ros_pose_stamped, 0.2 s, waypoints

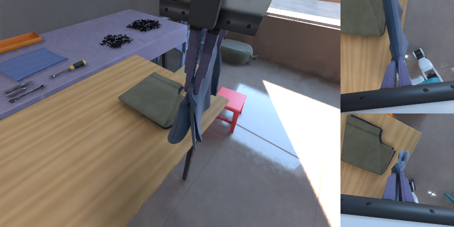R 567 -100 310, 2 5 -100, -35 -93 -5, 8. L 385 -30 310, 2 5 -100, -35 -93 -6, 6. Base. Head 3 49. Camera 148 4 497, 65 3 -76, 5 -100 0
right_pose: {position: {x: 0.5666, y: -0.0996, z: 0.3098}, orientation: {x: -0.983, y: 0.180, z: -0.005, w: 0.025}}
right_gripper: {position: 0.0080}
left_pose: {position: {x: 0.3852, y: -0.0300, z: 0.3100}, orientation: {x: -0.983, y: 0.180, z: -0.006, w: 0.028}}
left_gripper: {position: 0.0064}
base: {forward: 0.0000, left: 0.0000, turn_left: 0.000}
head: {pan: 0.052, tilt: 0.860}

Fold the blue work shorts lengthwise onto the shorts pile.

right_pose: {position: {x: 0.5698, y: -0.1034, z: 0.3098}, orientation: {x: -0.976, y: 0.215, z: -0.009, w: 0.038}}
right_gripper: {position: 0.0060}
left_pose: {position: {x: 0.3933, y: -0.0210, z: 0.3110}, orientation: {x: -0.976, y: 0.214, z: -0.010, w: 0.044}}
left_gripper: {position: 0.0043}
head: {pan: 0.054, tilt: 0.859}
